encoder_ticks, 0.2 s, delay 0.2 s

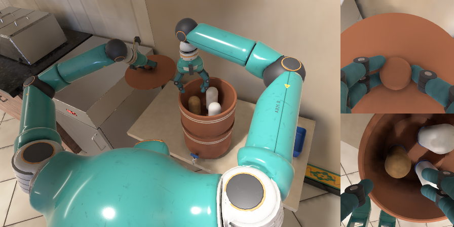R joints 101 41 -64 88 96 -101 146, 479 -54 391, 0 -1 -100, 24 -97 1, 60, tips 0 -39 145, 12 38 147, -12 38 147. L joints 84 61 -54 109 -122 78 -33, 591 156 413, 66 -11 -74, -17 -99 -1, 27, tips 0 22 144, 12 -22 146, -12 -22 146. Torso joints 473. Base. Camera -101 -178 932, 61 25 -75, 22 -96 -14
3196,2513,1319,3052,3139,898,3706,60,0,-39,145,12,38,147,-12,38,147,3002,2740,1436,3293,664,2938,1671,27,0,22,144,12,-22,146,-12,-22,146,473,0,0,2048

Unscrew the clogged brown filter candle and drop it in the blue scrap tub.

3188,2515,1320,3061,3135,904,3710,60,0,-39,146,12,38,147,-12,38,147,3003,2742,1438,3296,667,2942,1672,12,0,-8,129,12,4,135,-12,1,137,473,0,0,2048
